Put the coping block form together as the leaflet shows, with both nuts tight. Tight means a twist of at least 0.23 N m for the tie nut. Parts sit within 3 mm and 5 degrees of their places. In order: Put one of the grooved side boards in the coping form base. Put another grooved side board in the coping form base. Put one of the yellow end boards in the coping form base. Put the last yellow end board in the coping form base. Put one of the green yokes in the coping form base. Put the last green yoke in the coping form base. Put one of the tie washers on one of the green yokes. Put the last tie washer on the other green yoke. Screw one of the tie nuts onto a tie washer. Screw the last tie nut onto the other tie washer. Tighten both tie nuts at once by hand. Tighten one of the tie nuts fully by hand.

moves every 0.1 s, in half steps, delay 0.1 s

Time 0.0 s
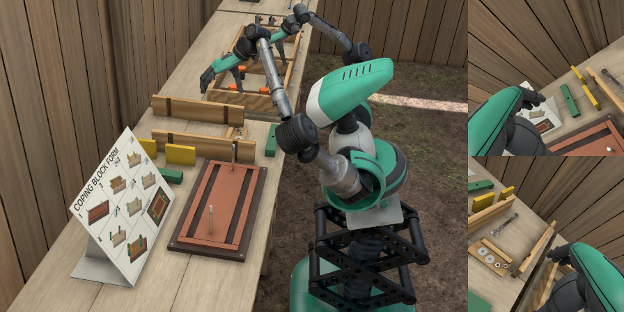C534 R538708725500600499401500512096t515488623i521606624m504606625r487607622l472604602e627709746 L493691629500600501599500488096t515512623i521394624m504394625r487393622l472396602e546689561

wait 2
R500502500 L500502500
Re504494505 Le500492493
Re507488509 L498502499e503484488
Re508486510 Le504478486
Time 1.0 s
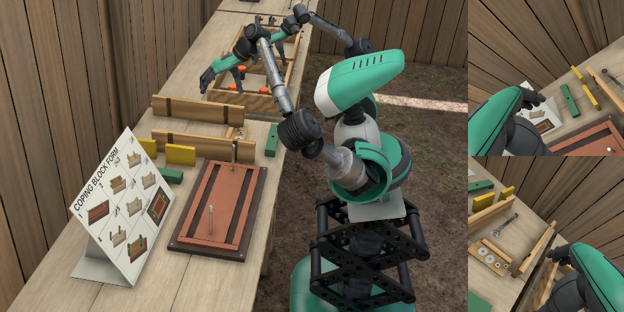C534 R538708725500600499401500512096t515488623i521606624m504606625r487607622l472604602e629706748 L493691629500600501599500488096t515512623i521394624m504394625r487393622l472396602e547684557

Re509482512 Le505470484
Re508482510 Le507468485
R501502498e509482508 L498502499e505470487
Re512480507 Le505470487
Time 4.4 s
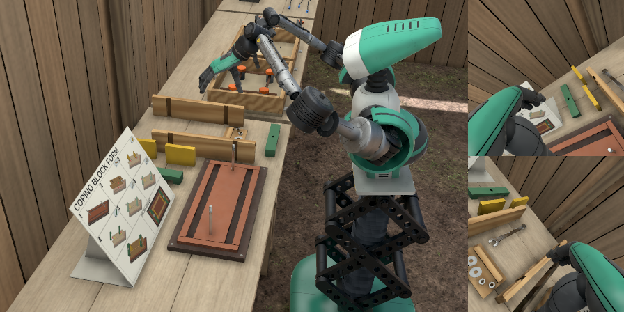C534 R512716730500600500401500484096t515488623i521606624m504606625r487607622l472604602e605711752 L493691629500600501599500488096t515512623i521394624m504394625r487393622l472396602e551664550

hold
hold
Ri501500500r500492501l500499501
Ri502500500m501500500r500462496l502480507
Rm502500500r502437471l505448499
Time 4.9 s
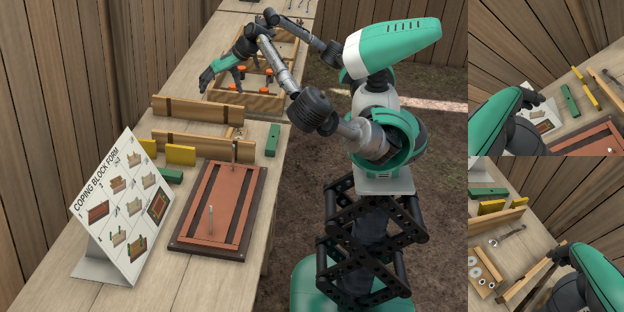C534 R512716730500600500401500485096t515488623i522605624m504606625r487595623l472600605e606711752 L493691629500600501599500488096t515512623i521394624m504394625r487393622l472396602e551664550

Ri502500500m502500500r502445450l507437472
Rr502471451l505457452
Rr501494471
Rl500500480
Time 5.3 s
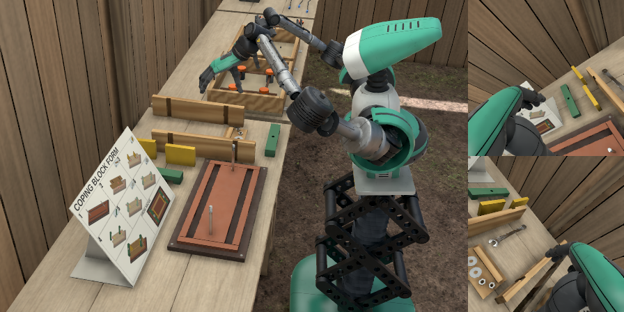C534 R512716730500600500401500485096t515488623i524605624m506606625r489540572l479538571e606711752 L493691629500600501599500488096t515512623i521394624m504394625r487393622l472396602e551664550

Rr501501497
R501502505500506500500t500505501i500492501m500494500r500501498l501500498 L502502489
R499508513500518500500t500511501i500486501m500489500 L500508472500502500500
R497514524500534500500t500511501i500486501m500488500 L500516446500504500500
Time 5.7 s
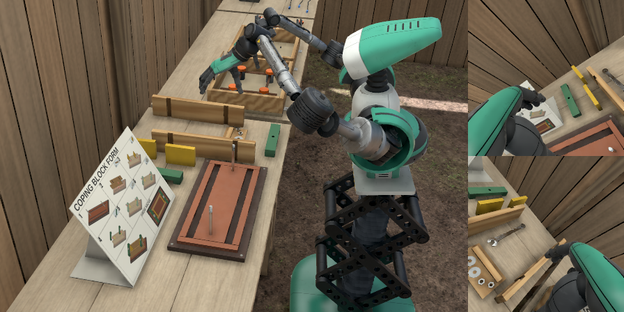C534 R512716731500600500401500488096t515490624i524601625m506603625r490540566l479539560e606711752 L493691627500600501599500488096t515512623i521394624m504394625r487393622l472396602e552664549

R497520536500550500500t500513500i500489500m500488500 L499522420500506500500
R496526546500562500500t500512500i500489500m500488500 L501528398500510500500e529536413
R496530554500572500500t500513500i500489500m500488500 L502534384500512500500e541542405
R495532558500578500500t500513500i500489500m500488500 L501536377498510499500e548548408
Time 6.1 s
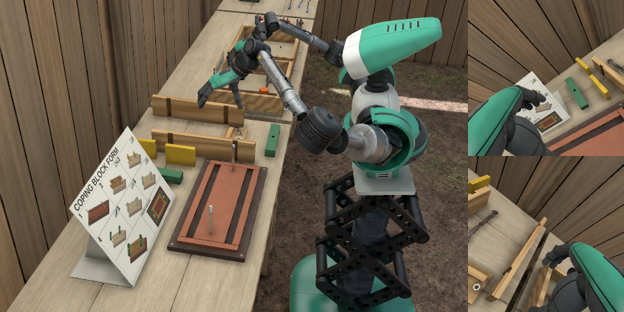C534 R511721740500600499404500527065t515506624i524585626m506588625r490540566l479539560e609710753 L493696609500600501598500482096t515512623i521394624m504394625r487393622l472396602e555670534

R495534558503578499500t500511500i500495500m500489500 L500536376498510499500e553554415
R493534559503578499500t500503500i500495500m500495500 L500538376500512500500e561554422
R492534560502580501500t500502500m500496500 L500536376500512500500
R494534560500580500500t500499500i500499500m500499500 L500534376501510498500
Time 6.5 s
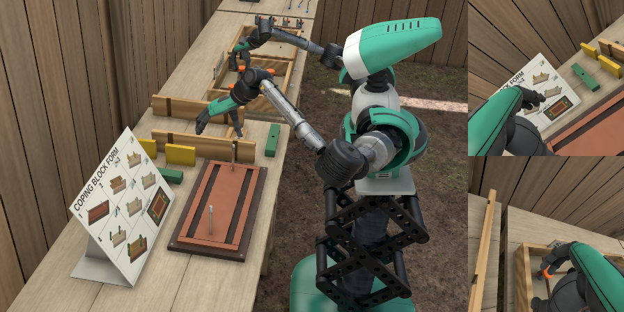C534 R510728752500600500435500576045t515517624i524576626m506576625r490540566l479539560e605713752 L493704582499600500597501474096t515512623i521394624m504394625r487393622l472396602e567681515

R495534558501580498500t500508499i500496499m500495499r500500499l500500499 L501536377499510497500
R493534559501578498500t500501500i500499500m500499500r500499500 L501534386498510499500
R493534559503578499500t500504500i500497500m500498500r500499500 L500530400500510500500
R495532555503574499500t500499500i500501500m500501500r500500501 L498522422500508500500
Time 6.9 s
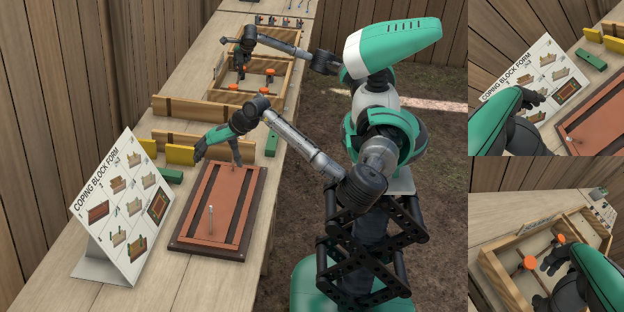C534 R509737767500600500496500600039t515520624i524573625m506574625r490540566l479539559e590718746 L493713554500600500594501466096t515512623i521394624m504394625r487393622l472396602e583694504

R494530548501566498500l500500501e450488475 L501516444
R495524539500552500500t500499500e461472484 L501510468
R499514529502538501500e474474489
R501506517502522501500e485486493 L501498498
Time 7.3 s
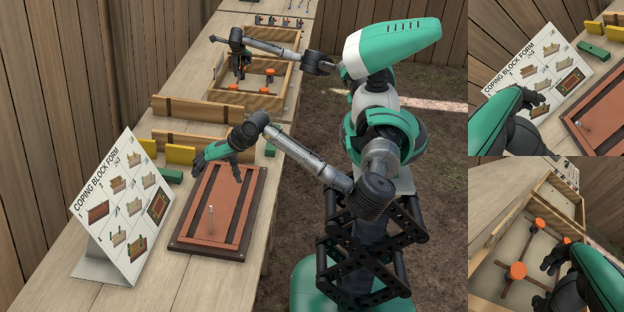C534 R508742775500600500532500595040t515520624i524574625m506574625r490540566l478539560e583716742 L493715546500600500594500465096t515512623i521394624m504394625r487393622l472396602e586696502

R501502505500508500500 L502498501500502500500
R500500500 L500498500
hold
hold
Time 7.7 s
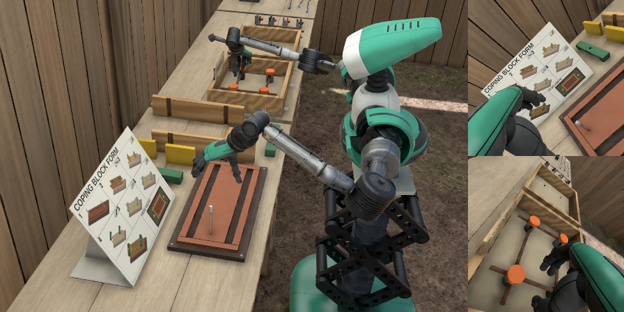C534 R508742776500600500539500592040t515519624i524574625m506574625r490540566l478539560e581714741 L493715546500600500593500464096t515512623i521394624m504394625r487393622l472396602e586696502

B502502503
B509507513
B519515526
R492500493501500498500 B526522537
B529525541
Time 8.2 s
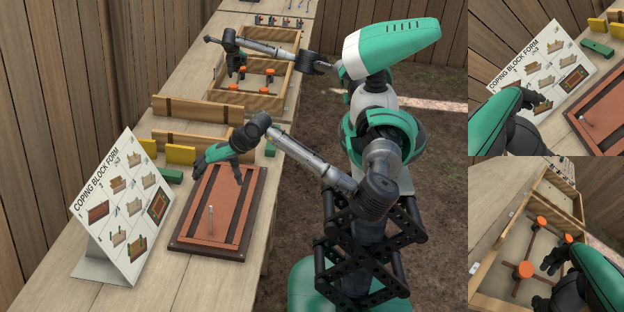C534 R499742770499600499535501594040t515519624i524574625m506574625r490540566l478539560e572714737 L493714539499600499595501468096t515512623i521394624m504394625r487393622l472396602e587696498

B529524540
B524520534
B515513523
hold
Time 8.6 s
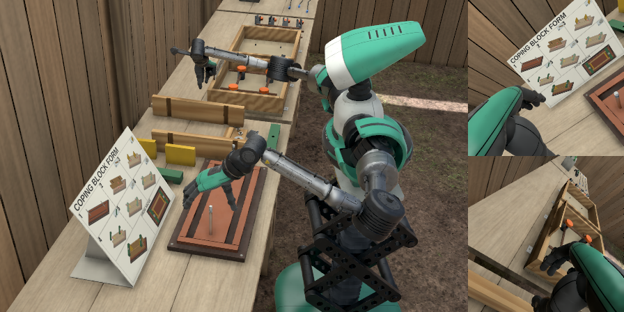C534 R466743741501600501523499597040t515519624i524574625m506574625r490540566l478539560e544714718 L489716511500600501598500480096t515512623i521394624m504394625r487393622l472396602e589696484

hold
hold
hold
hold
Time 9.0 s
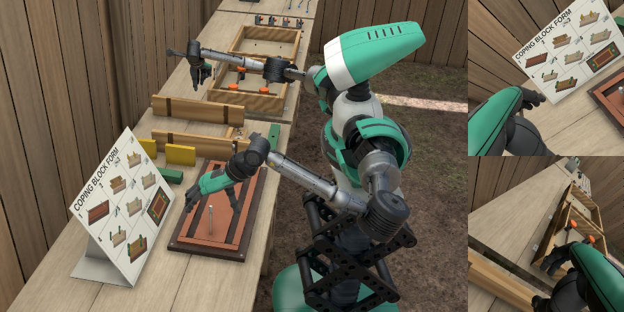C534 R467742741500600500522500597040t515519624i524574625m506574625r490540566l478539560e544714718 L491715512500600500598500480096t515512623i521394624m504394625r487393622l472396602e590696484

hold
hold
hold
hold
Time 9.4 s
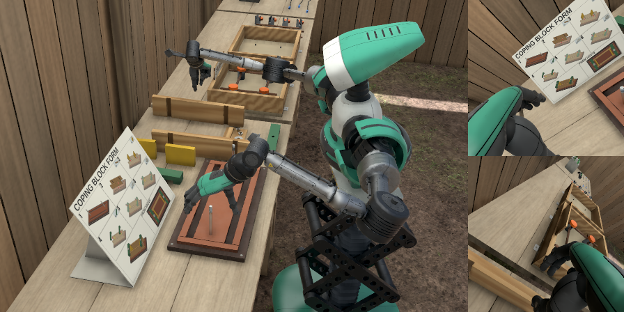C534 R466742740500600500522500598040t515519624i524574625m506574625r490540566l478539560e544714718 L490715511500600500598500480096t515512623i521394624m504394625r487393622l472396602e590696484

hold
R500520496
R501542494500502500500
R503562495
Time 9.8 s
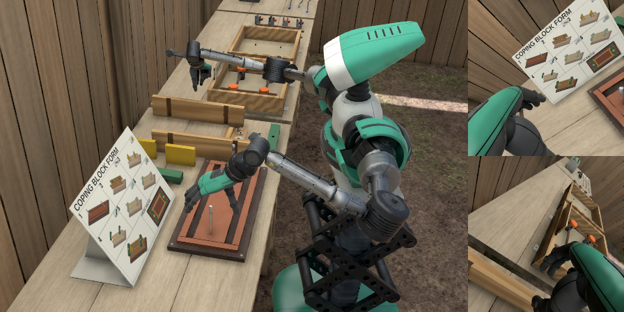C534 R466745740500600500522500597040t515519624i524574625m506574625r490540566l478539560e544716718 L490715511500600500598500480096t515512623i521394624m504394625r487393622l472396602e590696484

R502570497500502500500
R501570498
R501564498
R501548498
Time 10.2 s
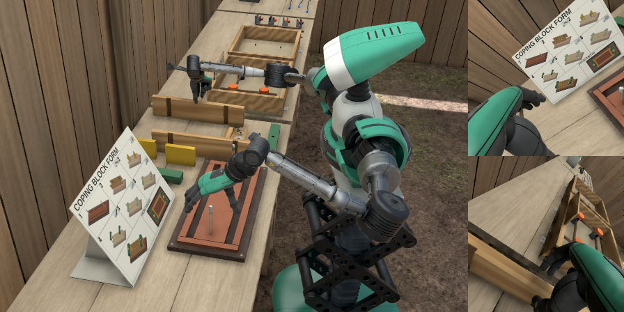C534 R466760739500600500524500597040t515519624i524574625m506574625r490540566l478539560e546722718 L490715511500600500598500480096t515512623i521394624m504394625r487393622l472396602e590696484

R500532500
R500514500
R500504500
hold
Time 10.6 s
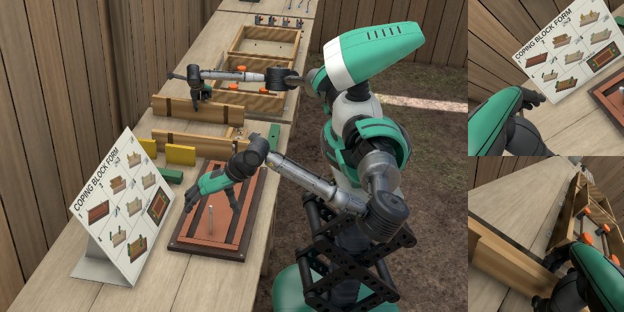C534 R466766739500600500524500597040t515519624i524574625m506574625r490540566l478539560e546723717 L490715511500600500598500480096t515512623i521394624m504394625r487393622l472396602e590696484

hold
Rt500503500i500498500m500498500
Rt500505500i500496500m500496500
Ri500496500
Rt500504500i500496500m500496500
Rt500503500i500496500m500496500
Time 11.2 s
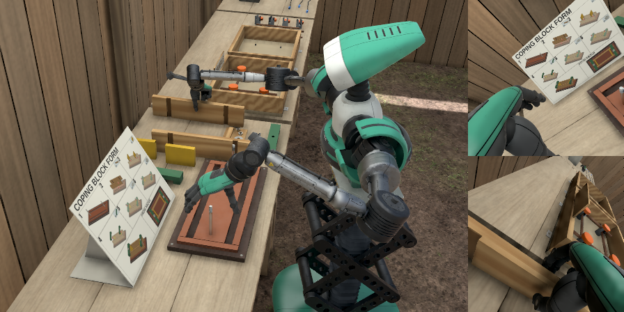C534 R466766739500600500524500597033t515523624i524571625m506571625r490540566l478539560e546723717 L490715511500600500598500480096t515512623i521394624m504394625r487393622l472396602e590696484

Rt500503500i500496500m500496500
Rt500503500i500496500m500496500
Rt500504500i500496500m500496500
Ri500496500m500496500
